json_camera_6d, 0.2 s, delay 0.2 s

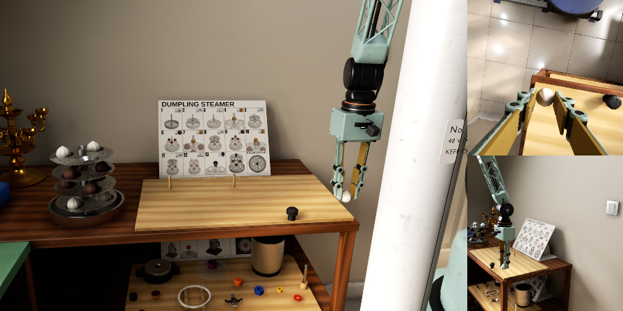R 333 103 1130, -3 95 32, -98 3 -20, 36. Camera 546, 3 -95 -32
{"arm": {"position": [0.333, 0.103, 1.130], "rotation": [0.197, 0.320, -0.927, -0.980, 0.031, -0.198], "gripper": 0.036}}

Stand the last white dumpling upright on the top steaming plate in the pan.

{"arm": {"position": [0.248, 0.085, 1.119], "rotation": [0.204, 0.321, -0.925, -0.979, 0.039, -0.202], "gripper": 0.030}}
